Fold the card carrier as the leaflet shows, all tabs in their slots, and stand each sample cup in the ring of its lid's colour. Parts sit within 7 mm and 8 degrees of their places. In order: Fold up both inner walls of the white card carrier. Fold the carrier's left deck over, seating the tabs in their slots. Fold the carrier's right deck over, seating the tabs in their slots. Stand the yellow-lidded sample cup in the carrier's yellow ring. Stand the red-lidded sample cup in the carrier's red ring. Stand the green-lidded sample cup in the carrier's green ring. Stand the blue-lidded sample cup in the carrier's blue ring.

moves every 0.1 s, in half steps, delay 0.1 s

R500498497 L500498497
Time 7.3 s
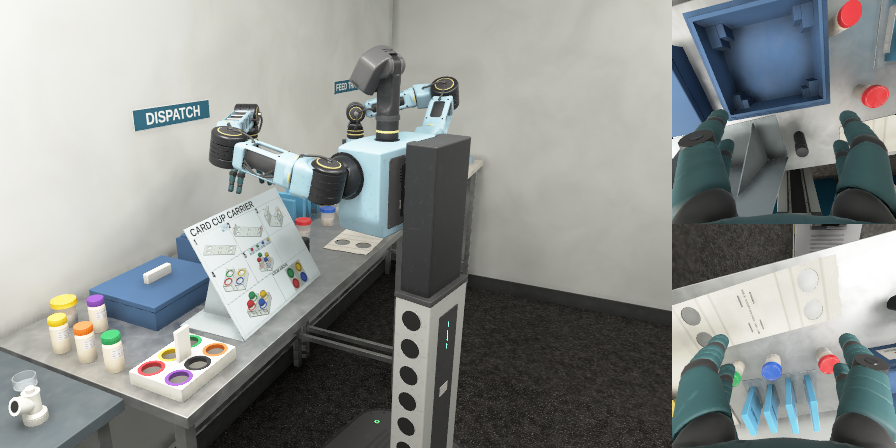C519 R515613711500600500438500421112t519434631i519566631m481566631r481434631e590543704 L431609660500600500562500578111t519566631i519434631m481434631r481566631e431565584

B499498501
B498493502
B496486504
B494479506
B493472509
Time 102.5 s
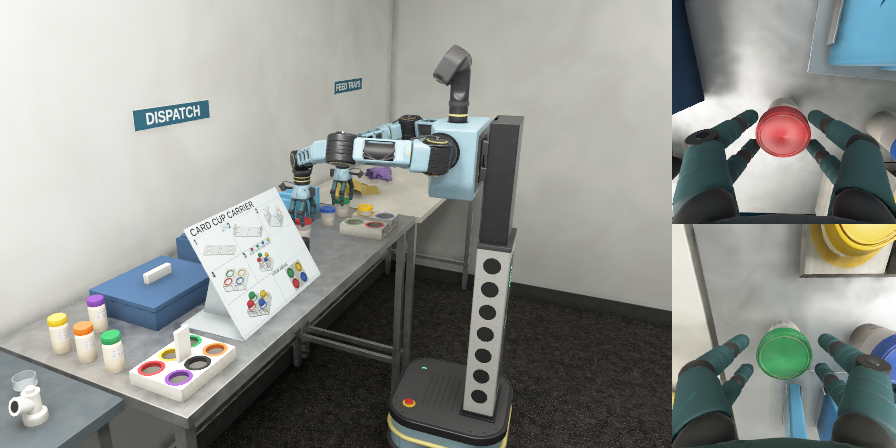C519 R505654772500600500460500408071t519456631i519543631m481544631r481456631e576585799 L469654707500600500540500592048t519531631i519467632m481466631r481533631e504577641

Lt500498500i500504499m500505499r500495499
Lt500493499i500510498m500511498r500487498
Lt500489497i500517496m500519496r500481496
Li500517496m500519496r500481496
hold
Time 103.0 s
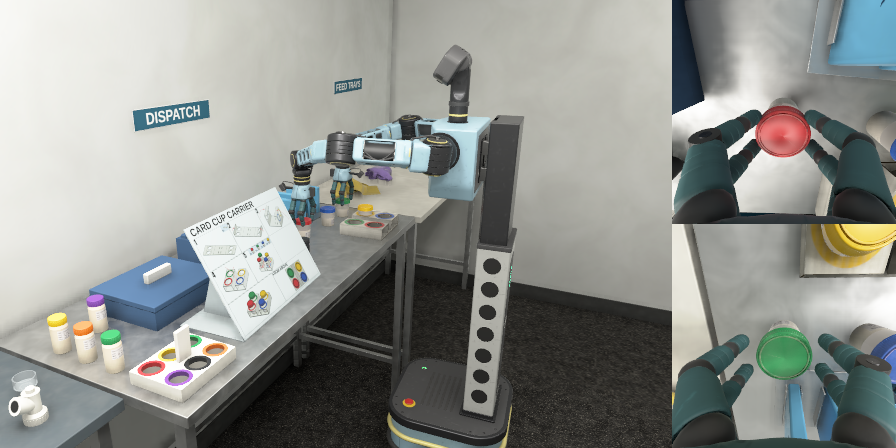C519 R505654772500600500460500408071t519456631i519543631m481544631r481456631e576585799 L469654707500600500540500592042t519528631i519469631m481467631r481531631e504577641

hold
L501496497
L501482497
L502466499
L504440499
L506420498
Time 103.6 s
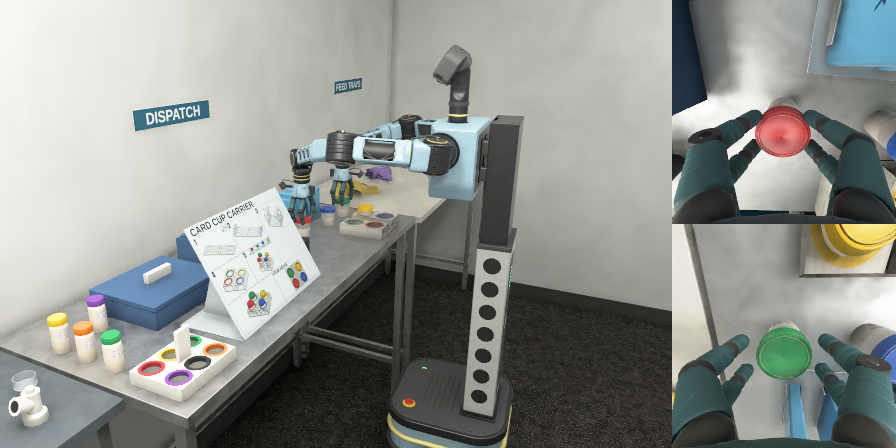C519 R505654772500600500460500408071t519456631i519543631m481544631r481456631e576585799 L468651707500600500540500592042t519528631i519469631m481467631r481530631e504576641

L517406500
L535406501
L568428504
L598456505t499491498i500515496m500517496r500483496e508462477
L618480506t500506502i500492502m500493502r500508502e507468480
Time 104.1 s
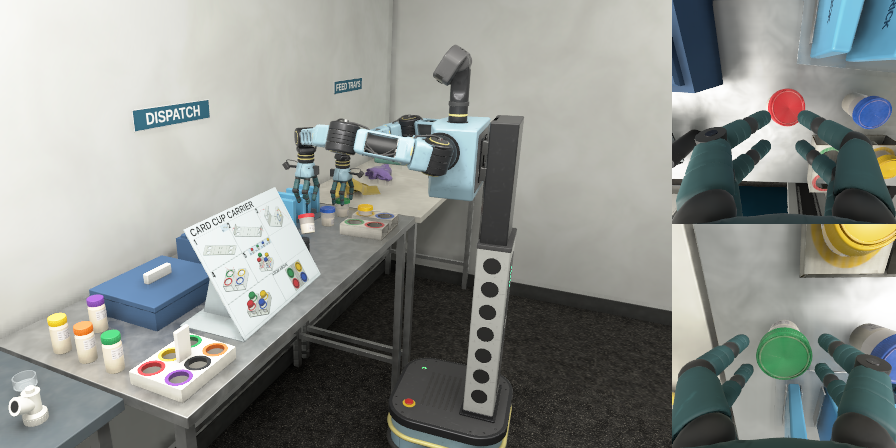C519 R505654772500600500460500408071t519456631i519543631m481544631r481456631e576585799 L474633707499600500540500592022t519520629i519482629m481481629r481518629e505567637

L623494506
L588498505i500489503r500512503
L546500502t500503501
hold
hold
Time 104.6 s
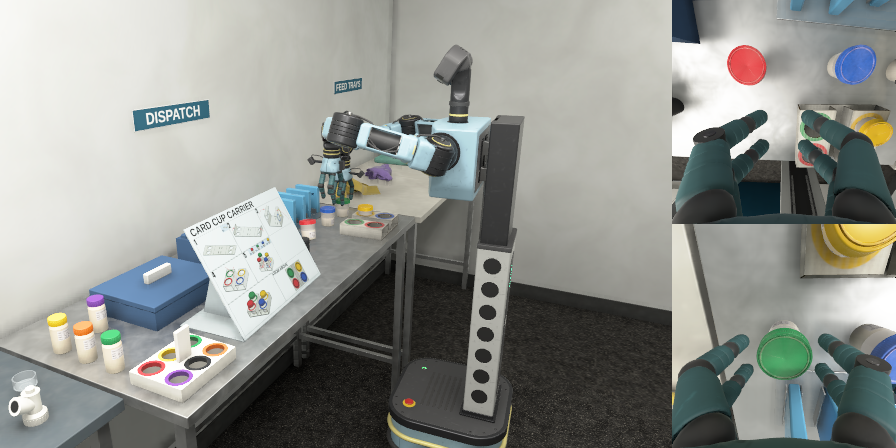C519 R505654772500600500460500408071t519456631i519543631m481544631r481456631e576585798 L495630708499600500540500592034t519526631i519475631m481475631r481525631e506562633

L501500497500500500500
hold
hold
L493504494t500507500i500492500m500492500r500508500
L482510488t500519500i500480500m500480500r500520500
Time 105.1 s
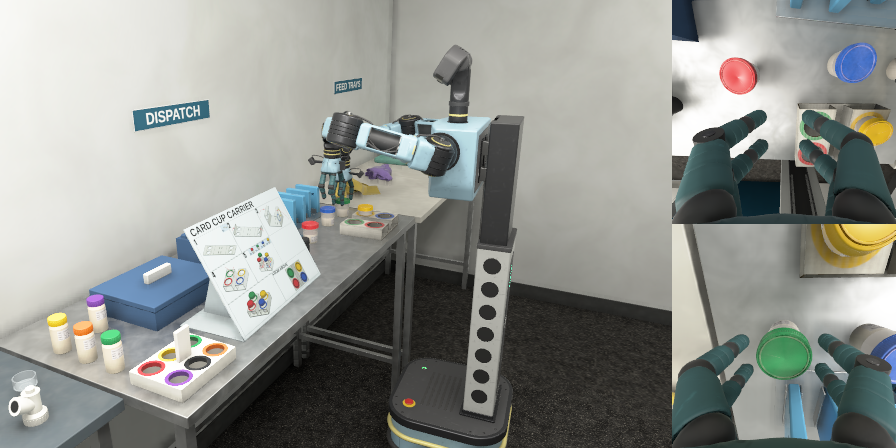C519 R505654772500600500460500408071t519456631i519543631m481544631r481456631e576585798 L495630708499600500540500592035t519526631i519474631m481474631r481526631e506562633

L466518479t500523500i500477500m500477500r500523500
L454526469
L440534461
L433540455m500496500
L434538457500500500500
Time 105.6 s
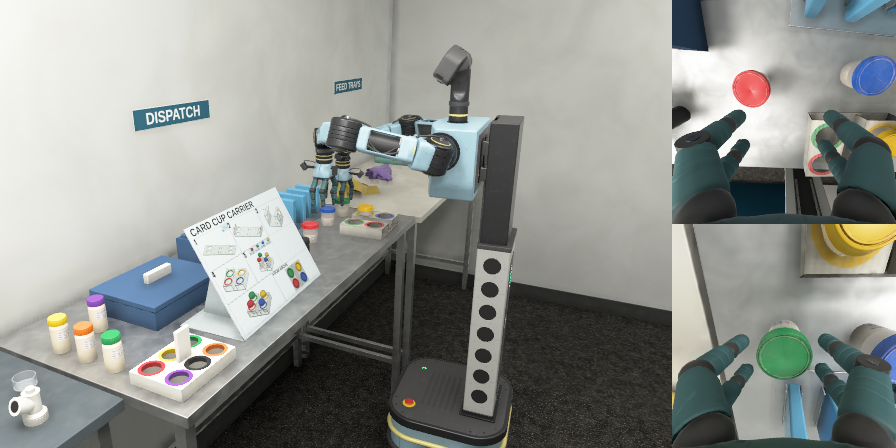C519 R505654772500600500460500408071t519456631i519543631m481544631r481456631e576585798 L488634704500600500540500592080t519549631i519453631m481452631r481547631e506565630

L445534463
L463528476
L482524488
L493516494
L501510497
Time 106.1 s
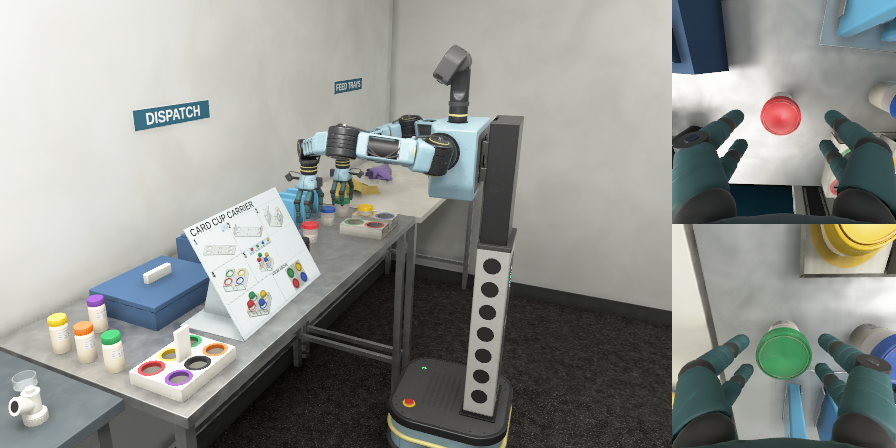C519 R505654772500600500460500408071t519456631i519543631m481544631r481456631e576585799 L475643697500600500540500592083t519550631i519450631m481450631r481549631e505570628

hold
hold
L502498499
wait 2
L503510497t500495500i500506500m500505500r500495500
L504524494
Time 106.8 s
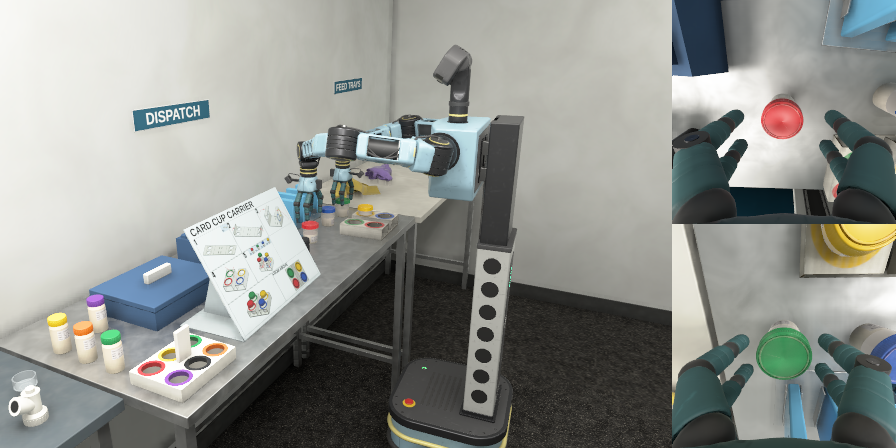C519 R505654772500600500460500408071t519456631i519543631m481544631r481456631e576585798 L475644696500600500540500592083t519550631i519450631m481450631r481549631e505571628

L504536494t500495500i500505500m500505500r500495500
L503538497t500497500i500505500m500505500r500495500
L503536497t500492500i500513500m500513500r500487500
L501528497t500499500i500500501m500501500r500499500
L501518497i500497500r500503500
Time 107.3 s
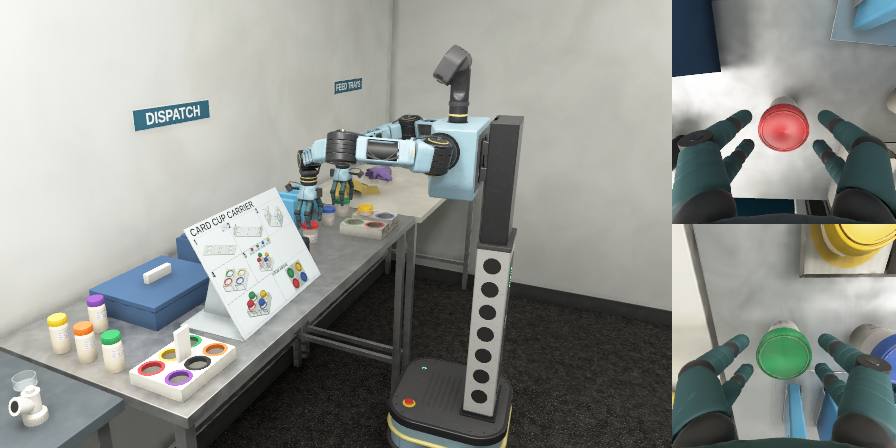C519 R505654772500600500460500408071t519456631i519543631m481544631r481456631e576585798 L475652696500600500540500592063t519541631i519461631m481460631r481539631e504574628

Lr500506500
L502502499
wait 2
Lt500488500i500512500m500512500r500488500
hold
Lt500488500i500512500m500512500r500488500
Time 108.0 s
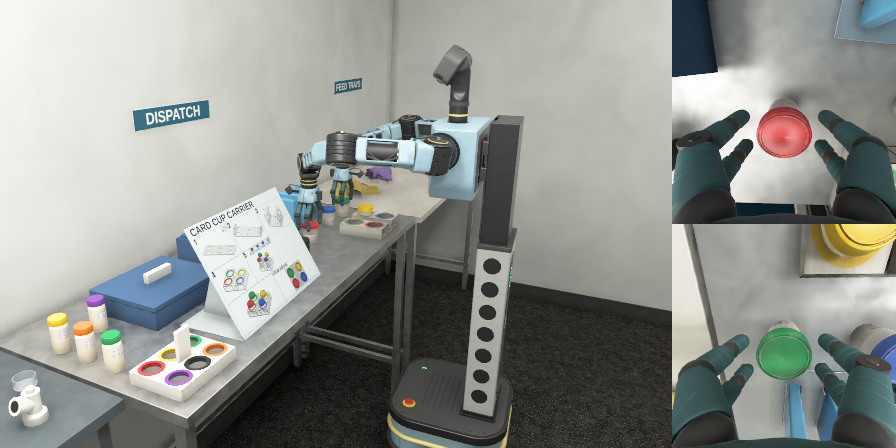C519 R505654772500600500460500408071t519456631i519543631m481544631r481456631e576585798 L475654696500600500540500592070t519543631i519456631m481457631r481544631e504575628

Lt500497500i500507500m500507500r500493500
Lt500496499i500506499m500506499r500494499
Lt500492498i500513497m500515497r500485497
Lt500485496i500521494m500524493r500476493
Li500521494m500525493r500475493
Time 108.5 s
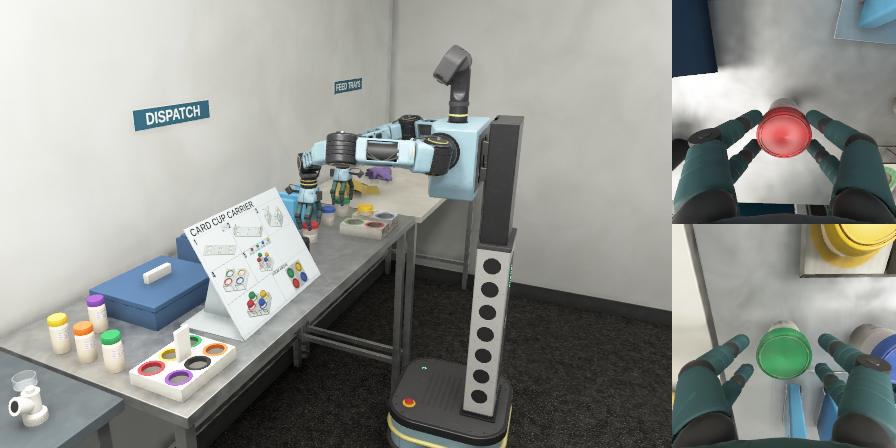C519 R505654772500600500460500408071t519456631i519543631m481544631r481456631e576585798 L475654696500600500540500592042t519530631i519471631m481468631r481533631e504575628

hold
hold
L504490499
L504478499
L502456499
L502434499e504470499
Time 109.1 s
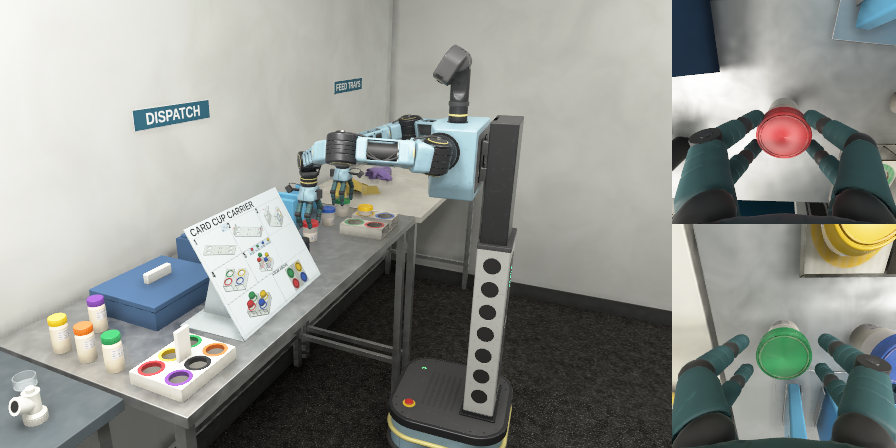C519 R505654772500600500460500408071t519456631i519543631m481544631r481456631e576585799 L475651696500600500540500592040t519528630i519472630m481469631r481532631e504574628

L509416501e507460495
L519408504e509458495
L542416509e509462495
L571438517e507468497
L597462523e506474504
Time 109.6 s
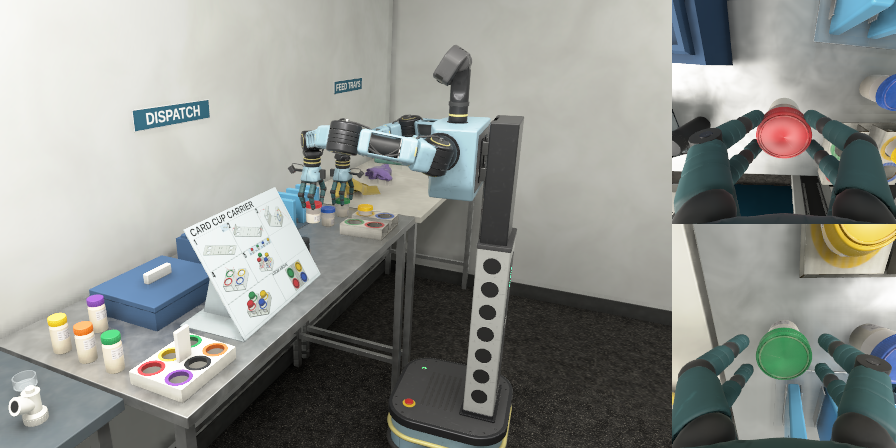C519 R505654772500600500460500408071t519456631i519543631m481544631r481456631e576585799 L480634697499600500540500592040t519528630i519472630m481469631r481532631e506566626

L612482528
L617494530
L619500531
L619500531
L621500530
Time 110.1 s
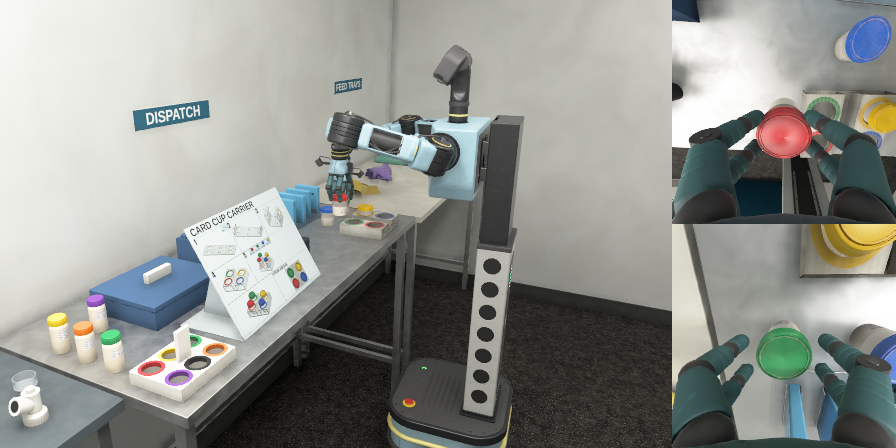C519 R505654772500600500460500408071t519456631i519543631m481544631r481456631e576585798 L504630703499600500540500592040t519528630i519472630m481469631r481532631e507561627

L620500528e504484550
L619500529e506482555
L604512526e506488555
L581534520
L549548511
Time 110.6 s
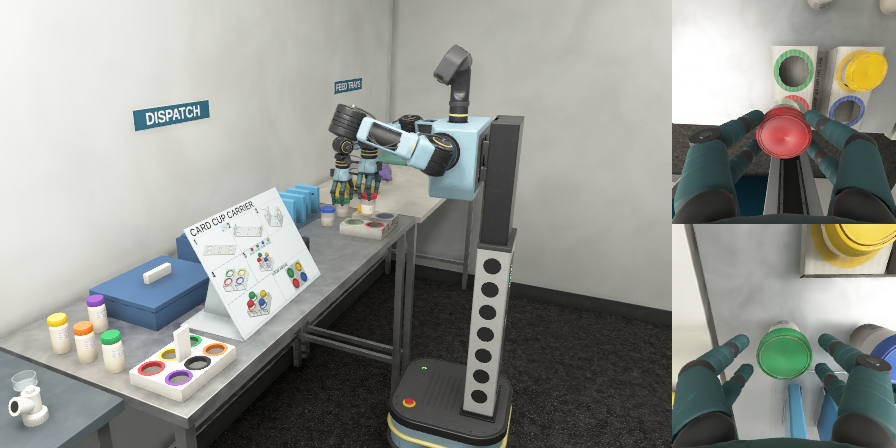C519 R505654772500600500460500408071t519456631i519543631m481544631r481456631e576585798 L527631709499600500540501592040t519528630i519472630m481469631r481532631e508557638

L523546504
L508532499
L504520499
hold
hold
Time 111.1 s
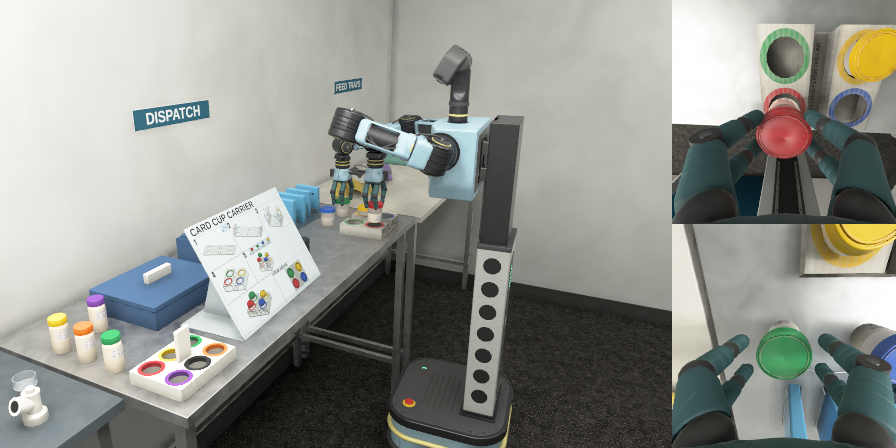C519 R505654772500600500460500408071t519456631i519543631m481544631r481456631e576585798 L533640711500600500540500592040t519528630i519472630m481469631r481532631e508560644

hold
L504508499
L504518499
L504532499
L502540499
L502540499
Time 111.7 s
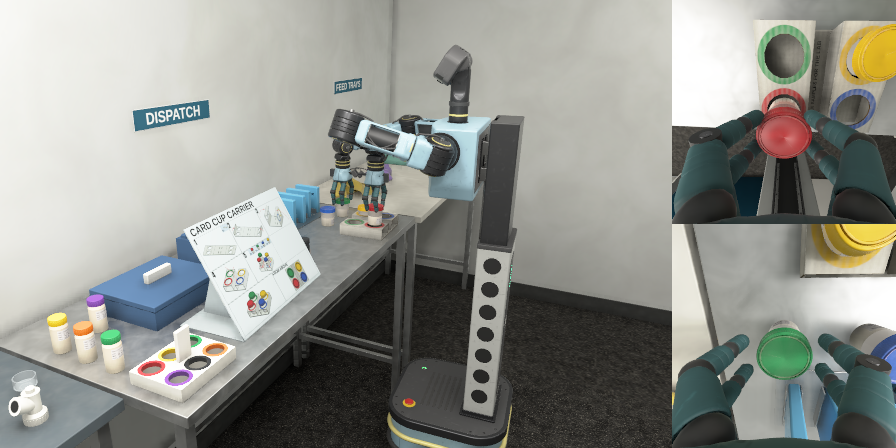C519 R505654772500600500460500408071t519456631i519543631m481544631r481456631e576585798 L534643711500600500540500592040t519528630i519472630m481469631r481532631e507561645

L501536497
L501528497
L501522497
L501516497
L502512499
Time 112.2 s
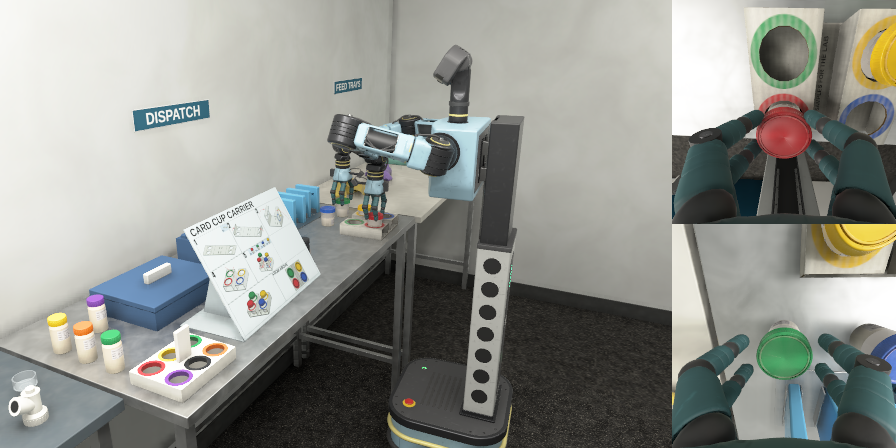C519 R505654772500600500460500408071t519456631i519543631m481544631r481456631e576585798 L534651711500600500540500592040t519528630i519472630m481469631r481532631e507565647

L502508499
hold
hold
hold
Rt500506500i500494500m500494500r500506500 L501500497t499491498i501515496m501519495r501482495
Rt500513500i500488500m500488500r500512500 L501502497t500497499i500505499m500506499r500494499
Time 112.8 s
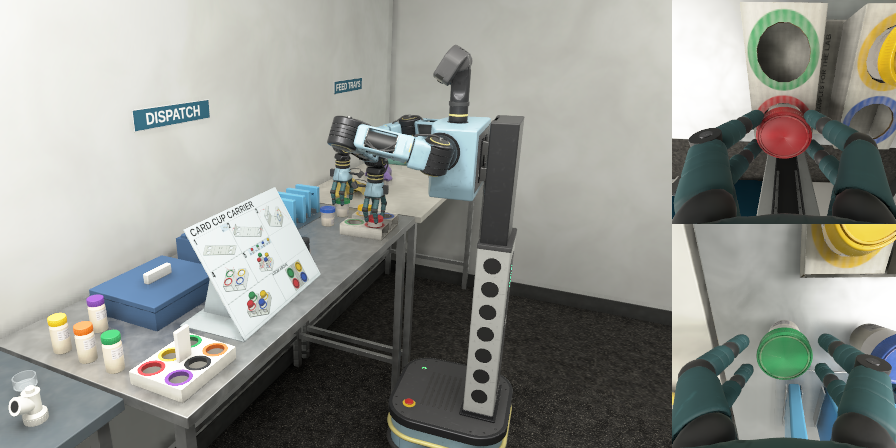C519 R505654772500600500460500408071t519456631i519543631m481544631r481456631e576585798 L534653712500600500540500592040t519528630i519472630m481469631r481532631e507566647

Ri500488500m500488500r500512500 L502500499t500501500i500499500m500499500r500501500
Rt500512500i500488500m500488500r500512500 L502496499t500503500i500497500m500497500r500503500
Rt500503500i500496500m500496500r500504500 L501482497t500505500i500495500m500495500r500505500
Rt500508499i500487498m500488498r500512498 L500466496t500519500i500481500m500483500r500517500
Rt500514497i500478495m500479495r500520495 L496446484t500520501i500480500m500483500r500518500
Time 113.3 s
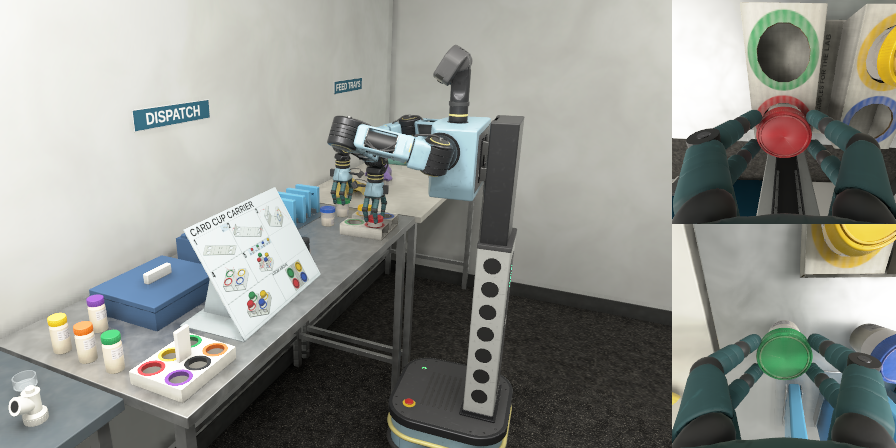C519 R505654772500600500460500408048t519469631i519533631m481532631r481469631e576585798 L534652712500600500540500592046t519531630i519469630m481465631r481535631e507566647

Rt500516496i500474493m500475493r500524493 L490438468t499514501i500485500m500488500r500512500
Rm500477493 L475450435i500493500e501472420
R501496497 L461474406e502486394
R501482497r500522494 L454492387e507496375
R501466497 L452500381e516508365
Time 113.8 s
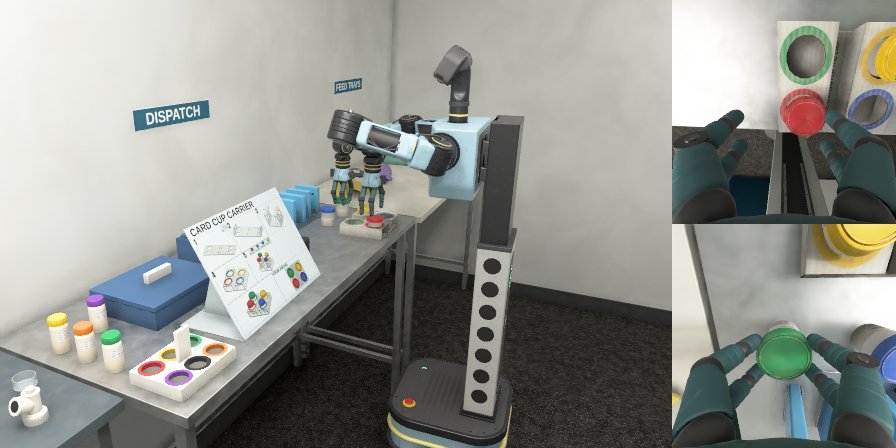C519 R505654772500600500460500408044t519470631i519531631m481530631r481470631e576585798 L530642702500600501540500592083t518550631i519450631m481450631r481550631e507560633

R501440497 L451500380e529514364
R503420497 L454500381
R506406483 L454500381
R510408464 L454502383
R515430434 L455502391
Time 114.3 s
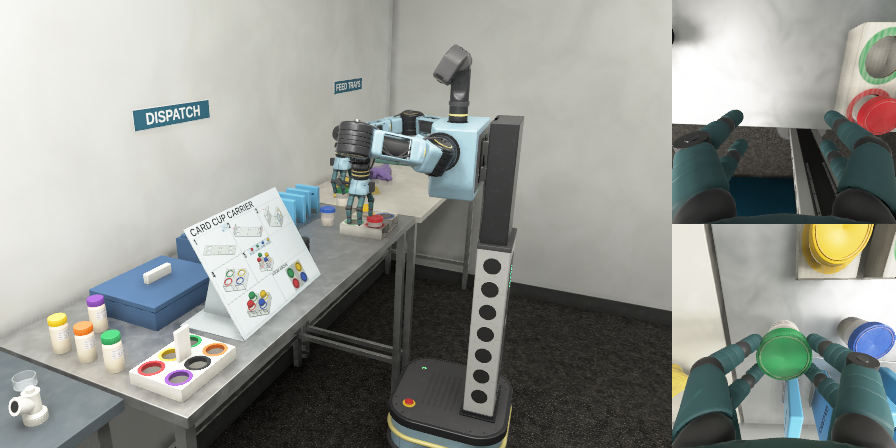C519 R505640771499600500460500408044t519470631i519531631m481530631r481470631e577579799 L518641675500600501540499592084t518550631i519450631m481450631r481550631e514564601

R520456407 L462502403
R525480387 L470500424
R527492380 L479500446
R527498380 L488500470
R526500378
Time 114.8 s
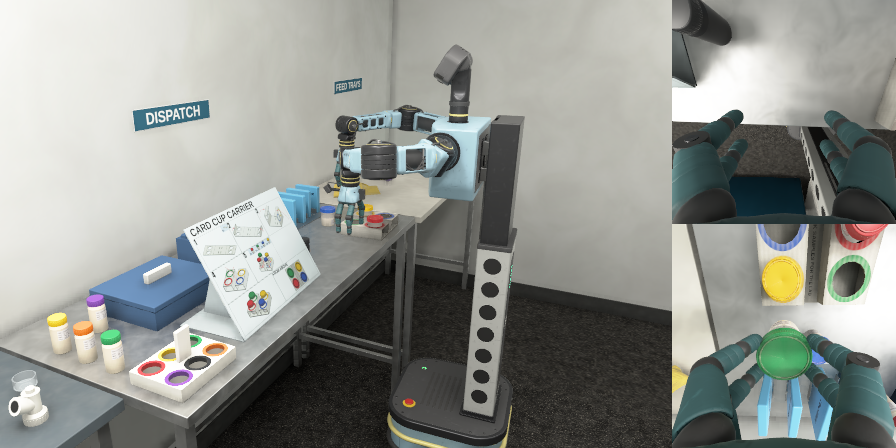C519 R509630750500600501460501408044t519470631i519531631m481530631r481470631e572575795 L510642655500600501540499592084t518550631i519450631m481450631r481550631e528574582

R528500378 L501500497
R527504382
R524522403e463482450
R517540429e476436449
R510546464e487434462
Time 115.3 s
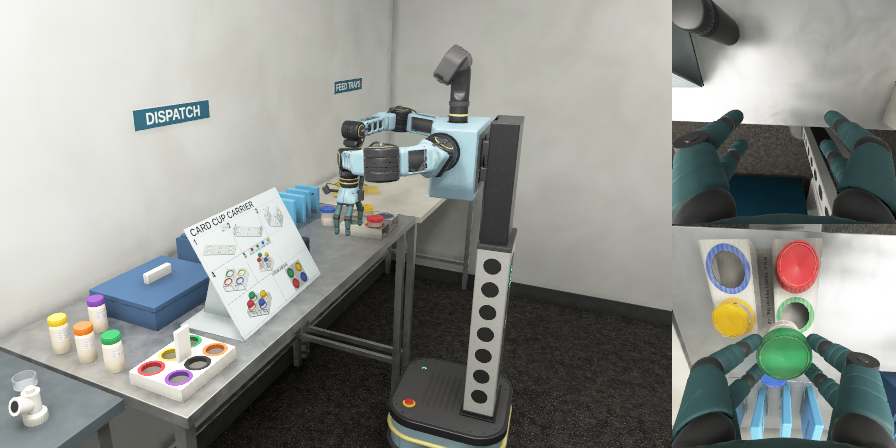C519 R514632724500600501460501408044t519470631i519531631m481530631r481470631e561574784 L509642654500600500540500592084t518550631i519450631m481450631r481550631e529574581

R505538490e496458478
R503524503
R502514506
hold
hold
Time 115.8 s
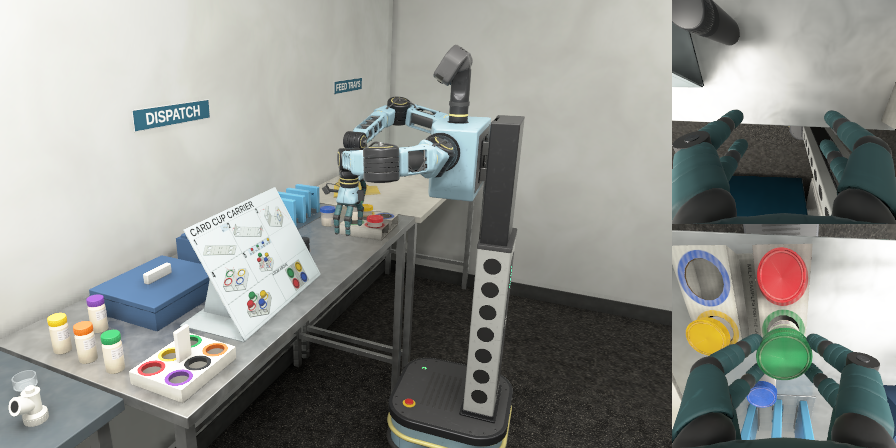C519 R515640719500600501460500408044t519470631i519531631m481530631r481470631e560566779 L509642654500600500540500592084t518550631i519450631m481450631r481550631e529575581

hold
hold
R503498501
hold
R503498503 L501498504
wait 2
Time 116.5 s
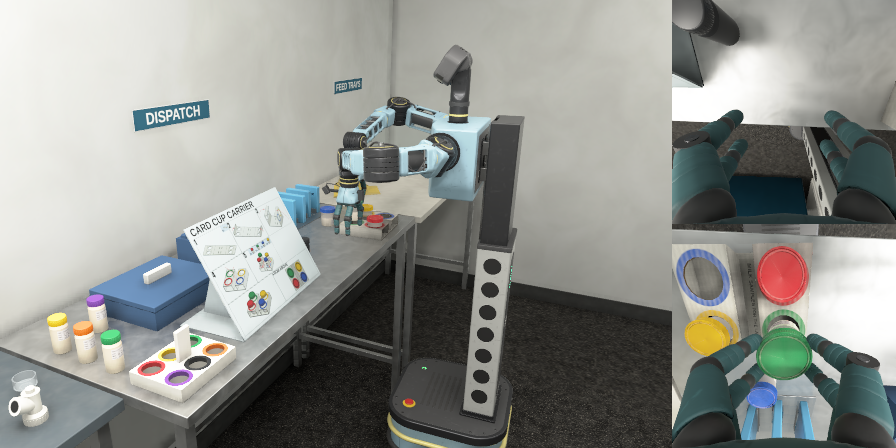C519 R515640719500600500460500408044t519470631i519531631m481530631r481470631e560566779 L509642654500600500540500592084t518550631i519450631m481450631r481550631e529574581

hold
R503508501
R503518501e498496494
R504530500e493498488
R503538501e493498488
R503540501e492498486
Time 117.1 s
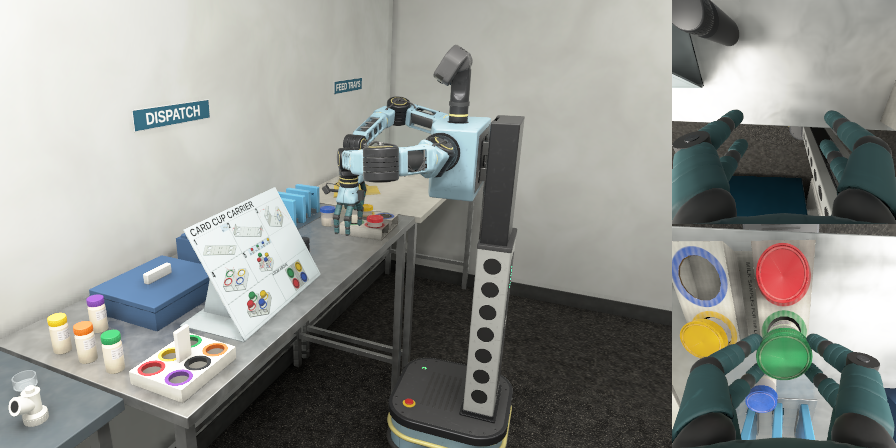C519 R515643719500600500460500408044t519470631i519531631m481530631r481470631e559565778 L509642654500600500540500592084t518550631i519450631m481450631r481550631e529574581

R503536501e493500488
R503528501e495502491
R504520500e495504493
R505516502e495502493
R503512501e495504493
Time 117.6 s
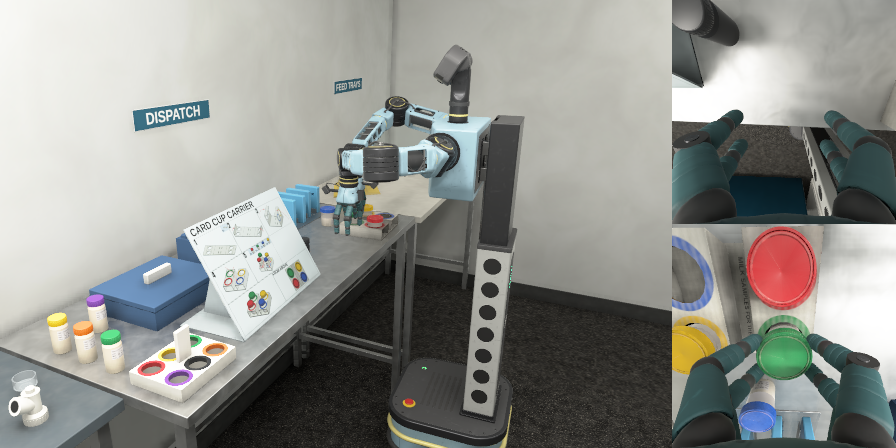C519 R515651719500600500460500408044t519470631i519531631m481530631r481470631e558566775 L509642654500600500540500592084t518550631i519450631m481450631r481550631e529574581

R503508501e495504493
Re499500498
hold
R503500501
hold
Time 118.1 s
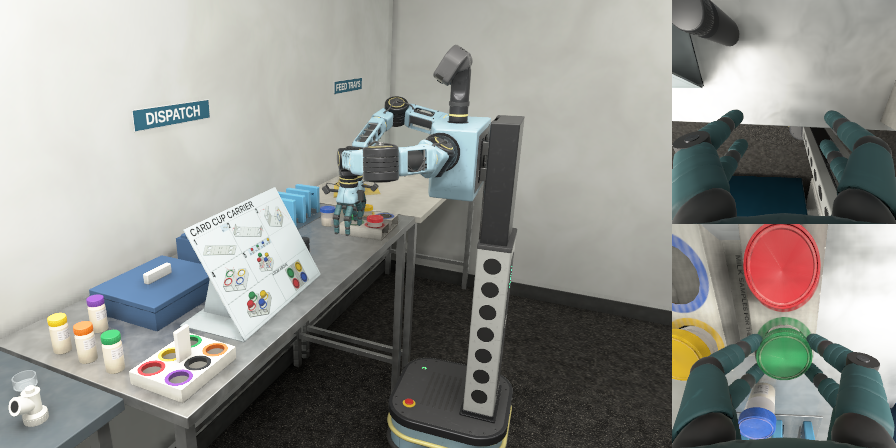C519 R515653719500600500460500408044t519470631i519531631m481530631r481470631e558565775 L509642654500600500540500592084t518550631i519450631m481450631r481550631e529574581

hold
Rt500511497i501481495m501483496r501517496
Rt500504499i500494499m500494499r500506499
Rt500499500i500501500m500501500r500499500
R504496500t500497500i500503500m500503500r500497500
R504484500t500495500i500505500m500505500r500495500
R501470502t500483500i500517500m500517500r500483500
R495450508t500481500i500518500m500519500r500481500
R484438519t500487500i500513500m500514500r500486500
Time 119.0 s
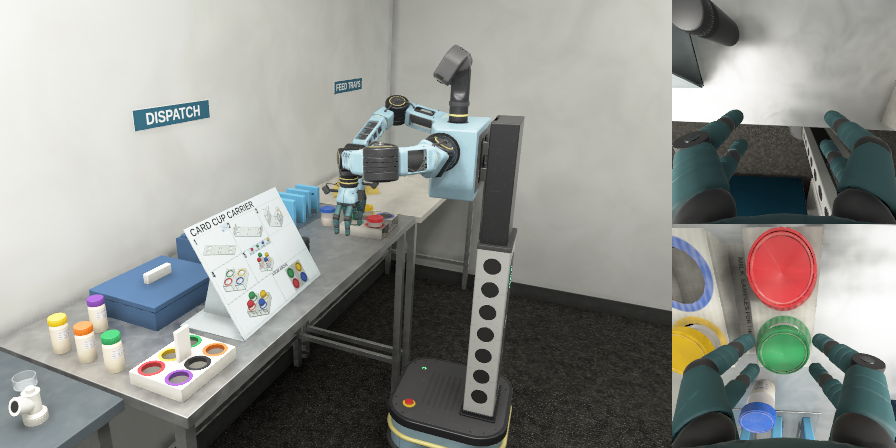C519 R515650719500600500460500408067t519458631i519541632m481540631r481460631e558564775 L509642654500600500540500592084t518550631i519450631m481450631r481550631e529574581

R460448541
R437470563m500502500r500498500
R419490579 L503500501
R416498582
R424500575
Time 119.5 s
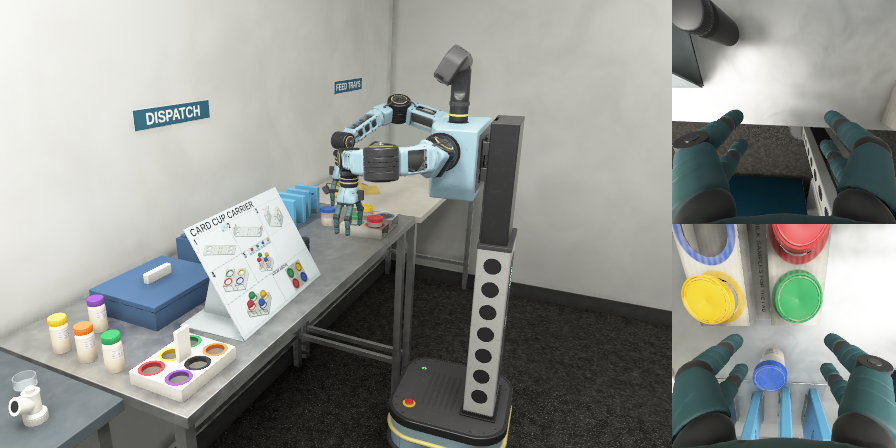C519 R503642731500600500460500408084t519450631i519550632m481550631r481450631e560563778 L509642654500600500540500592084t518550631i519450631m481450631r481550631e529574581

R435500566
R455506545
R476514526
R490514513
hold
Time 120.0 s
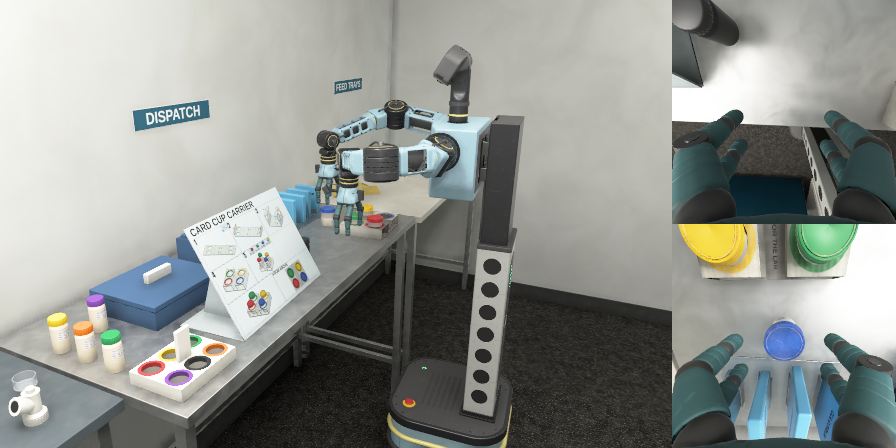C519 R491643742500600500460500408084t519450631i519550632m481550631r481450631e558569776 L509642654500600500540500592084t518550631i519450631m481450631r481550631e529574581

hold
hold
R501512502t499506500i500496500m500496500r500505500
R499524503
R499536503m500496500
R499538503t500502500i500496500m500496500r500503500
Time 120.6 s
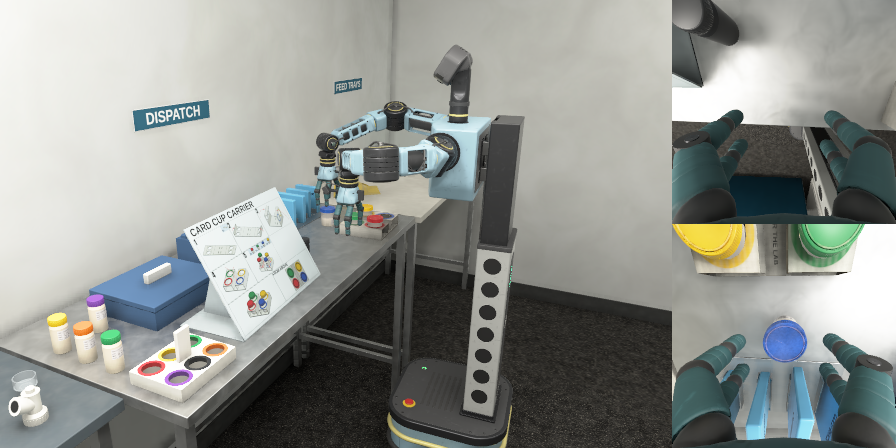C519 R490646743500600500460500408078t518454631i519548631m481548631r481453631e557571776 L509642654500600500540500592084t518550631i519450631m481450631r481550631e529574581

R503536501t500505500i500495500m500494500r500506500
R503528501t500501500i500498500m500498500r500502500
R503518501
R502508499t500498500r500499500
hold
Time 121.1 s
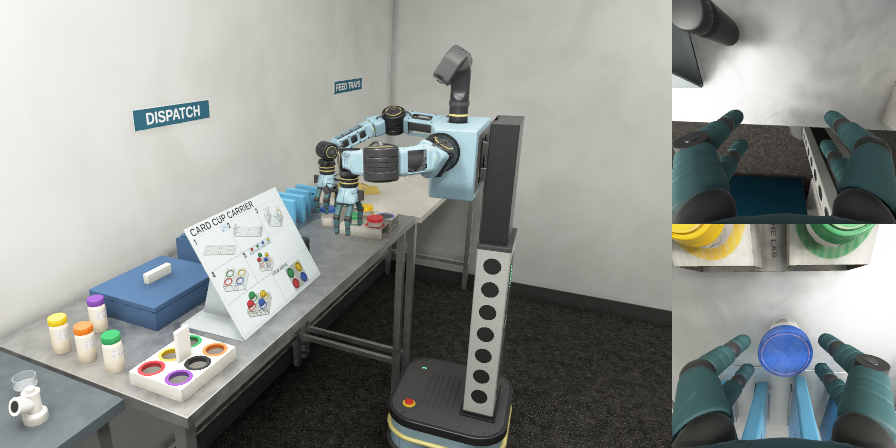C519 R490653743500600500460500408070t518457631i519544631m481544631r481457631e556574775 L509642654500600500540500592084t518550631i519450631m481450631r481550631e529574581

hold
hold
Rt500512500i500489500m500489500r500512500
hold
Rt500512500i500489500m500489500r500512500
Rt500505500i500489500m500489500r500510500
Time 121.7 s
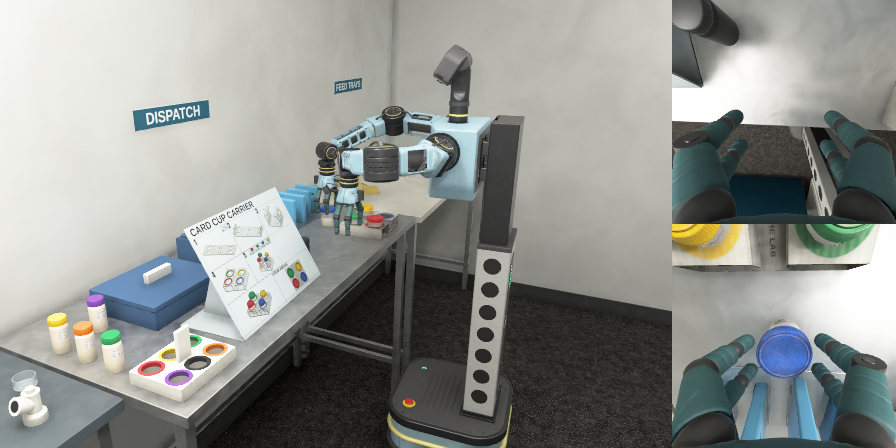C519 R490654743500600500460500408062t518462631i519540632m481540631r481461631e556575775 L509642654500600500540500592084t518550631i519450631m481450631r481550631e529574581

Rt501500500i500499500m500495500r500505500
Rt500501500i500499500m500499500r500502500
Rt500508499i500490498m500492498r500510498
Rt500514497i500479495m500482495r500519495
Rt500518495i500472492m500474492r500526492
Rr500524492
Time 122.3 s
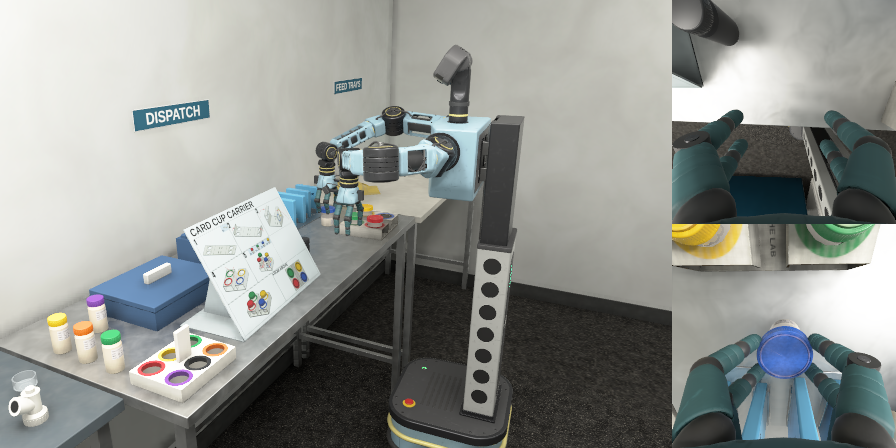C519 R490654743500600500460500408047t519470631i519532631m481530631r481472631e556575775 L509642654500600500540500592084t518550631i519450631m481450631r481550631e529574581

hold
hold
R503490501i500474492
R503476501
R503452501
R504428500
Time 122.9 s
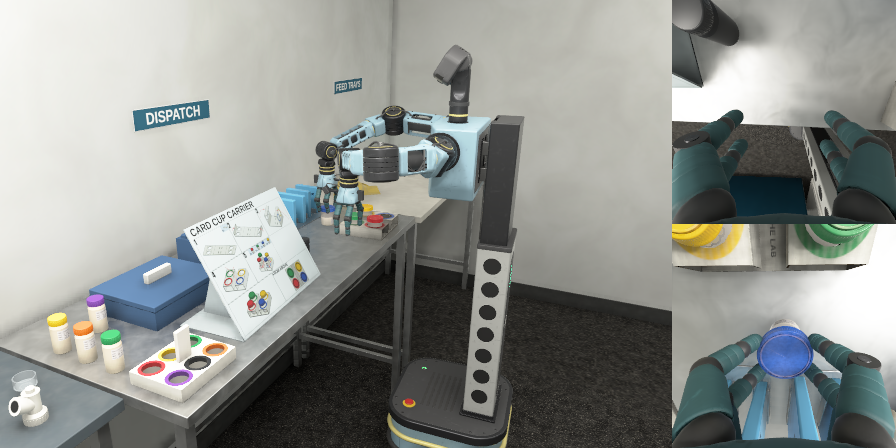C519 R490652743500600500460500408046t519470630i519532631m481530631r481473631e556574775 L509642654500600500540500592084t518550631i519450631m481450631r481550631e529574581

R513410501
R530402499
R557416497
R590444495
R615472492e558456555
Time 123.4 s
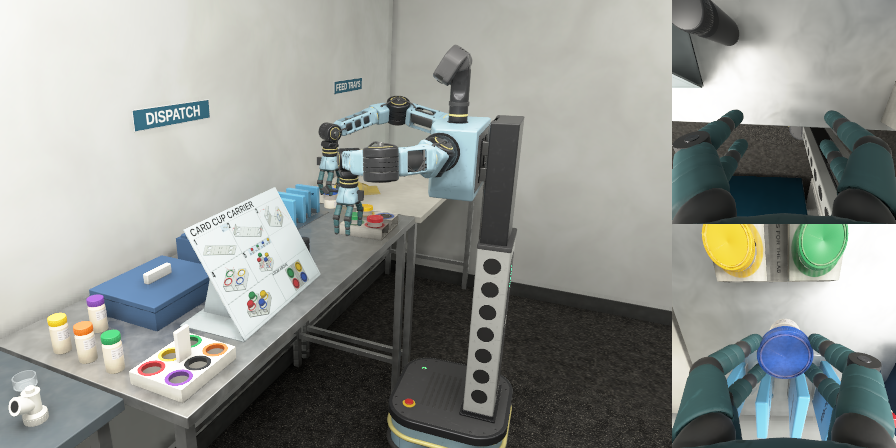C519 R494634742499600500460500408046t519470630i519532631m481530631r481473631e561564779 L509642654500600500540500592084t518550631i519450631m481450631r481550631e529574581

R627488491
R631496490
R631500490
R632502492
R634500491
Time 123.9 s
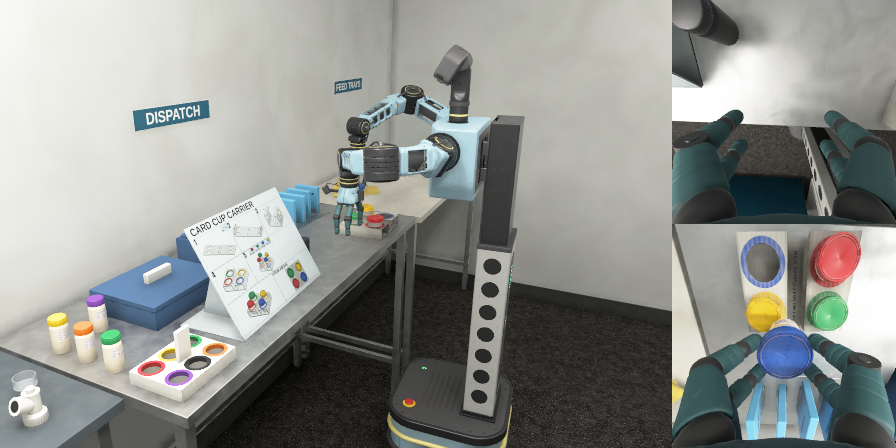C519 R521630740498600501460500408046t519470630i519532631m481530631r481473631e575555792 L509642654500600500540500592084t518550631i519450631m481450631r481550631e529574581

R619512490e552466518
R595534491e534428478
R562546495e514416452
R532544498e498436449
R511532502e488466464
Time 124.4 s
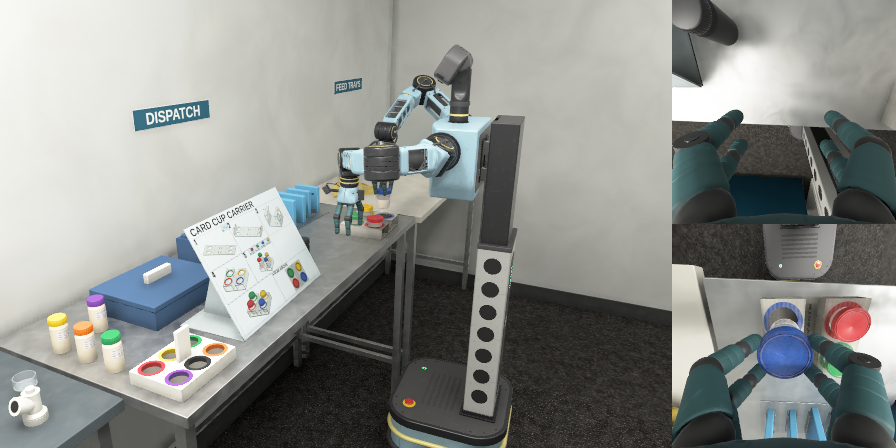C519 R544635738499600500460500408046t519470630i519532631m481530631r481473631e585545792 L509642654500600500540500592084t518550631i519450631m481450631r481550631e529574581

R505520502e489486478
hold
R504502500
hold
hold
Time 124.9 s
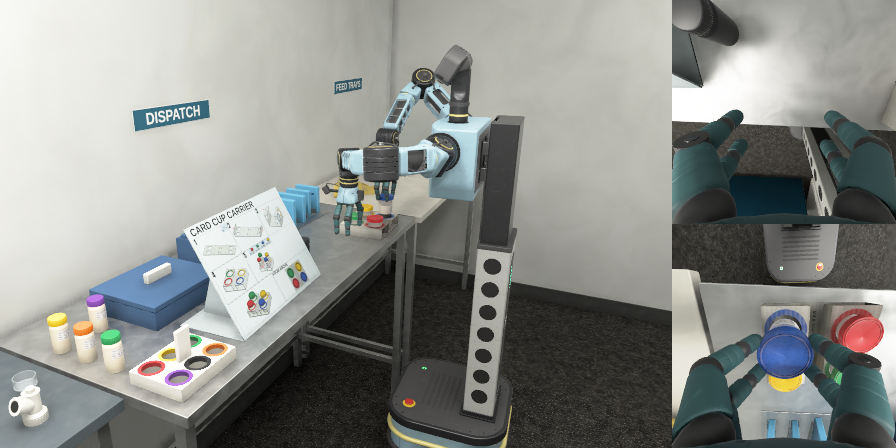C519 R546640738500600500460500408046t519470630i519532631m481530631r481473631e584540787 L509642654500600500540500592084t518550631i519450631m481450631r481550631e529574581

hold
R502510499e490492487
R503520497e483484472
R503532497e476480460
R504538499e473482453
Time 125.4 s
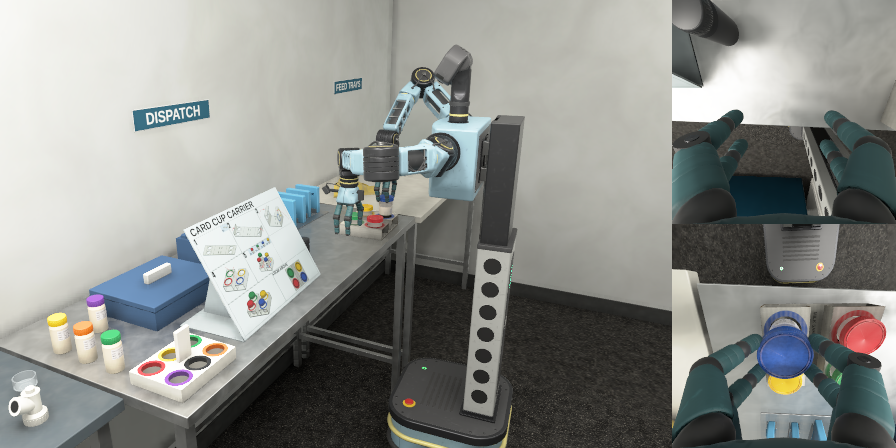C519 R546642738500600500460500408046t519470630i519532631m481530631r481473631e582539785 L509642654500600500540500592084t518550631i519450631m481450631r481550631e529574581

R503538501e473484453
R503534501t499515496i501474492m501475492r501523492e474488454
R503528501i501474492m501475492r501523492e477492462
R503522501i501474492m501475492r501523492e482496470
R503516501i501474492m501476492r501523492
